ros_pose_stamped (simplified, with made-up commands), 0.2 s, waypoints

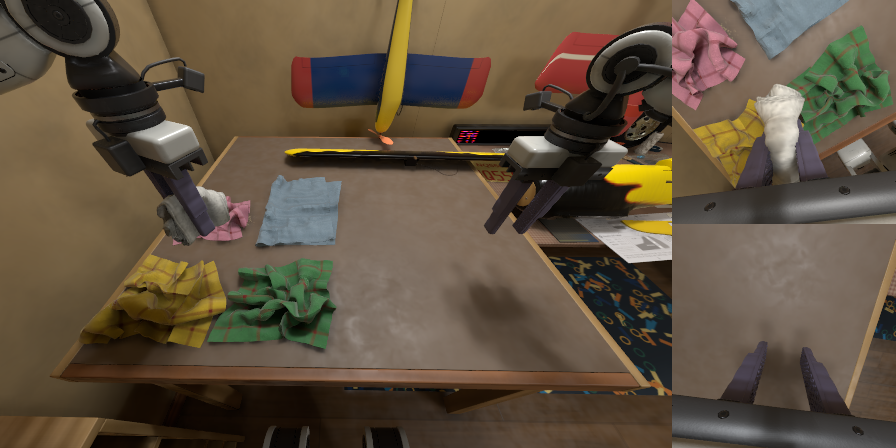R 453 -326 922, 0 0 -100, 1 -100 0, 45. L 417 233 961, 0 0 -100, -42 -91 0, 22. Base. Head 0 45. Camera 151 0 1228, 71 0 -71, 0 -100 0
right_pose: {position: {x: 0.4530, y: -0.3256, z: 0.9224}, orientation: {x: 1.000, y: 0.004, z: 0.002, w: 0.002}}
right_gripper: {position: 0.0453}
left_pose: {position: {x: 0.4174, y: 0.2327, z: 0.9612}, orientation: {x: 0.977, y: -0.215, z: 0.001, w: 0.001}}
left_gripper: {position: 0.0221}
base: {forward: 0.0000, left: 0.0000, turn_left: 0.000}
head: {pan: 0.002, tilt: 0.786}

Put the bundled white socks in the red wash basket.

left_pose: {position: {x: 0.4174, y: 0.2327, z: 0.9613}, orientation: {x: 0.976, y: -0.216, z: 0.001, w: 0.001}}
left_gripper: {position: 0.0188}
base: {forward: 0.0000, left: 0.0000, turn_left: 0.019}
head: {pan: 0.005, tilt: 0.785}
